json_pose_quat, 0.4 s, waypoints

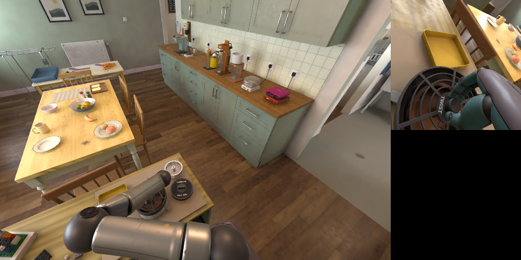R 510 131 913, 0 -1 -100, 74 67 -1, 19, tips 14 28 124, 24 61 125, 6 63 125, -10 43 56, -22 42 51. Base. Camera 15 113 1764, 66 -38 -65, -49 -87 0
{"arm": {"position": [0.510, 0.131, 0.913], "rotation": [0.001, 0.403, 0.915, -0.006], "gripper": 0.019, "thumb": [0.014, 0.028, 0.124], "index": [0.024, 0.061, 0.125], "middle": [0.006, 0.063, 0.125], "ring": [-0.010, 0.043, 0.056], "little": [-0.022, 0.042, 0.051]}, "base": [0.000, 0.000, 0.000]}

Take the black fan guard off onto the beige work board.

{"arm": {"position": [0.511, 0.131, 0.915], "rotation": [-0.001, -0.018, 1.000, -0.001], "gripper": 0.004, "thumb": [0.018, 0.054, 0.115], "index": [0.021, 0.048, 0.121], "middle": [0.006, 0.051, 0.120], "ring": [-0.011, 0.043, 0.055], "little": [-0.021, 0.042, 0.050]}}
